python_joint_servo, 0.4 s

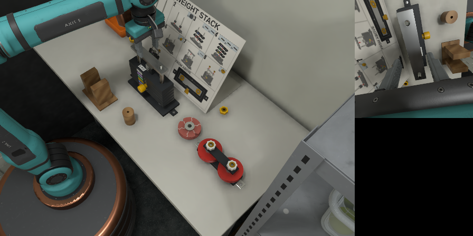R joints 38 -13 100 0 93 -106, 419 -283 236, 0 0 -100, -92 38 0, 51. Camera -195 -677 1001, 47 22 -85, 43 -91 0
arm.servo_j([0.669, -0.226, 1.740, -0.001, 1.630, -1.845])
arm.gripper.move(0.051)

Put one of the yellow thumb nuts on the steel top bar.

arm.servo_j([0.481, -0.189, 1.671, 0.005, 1.658, -1.714])
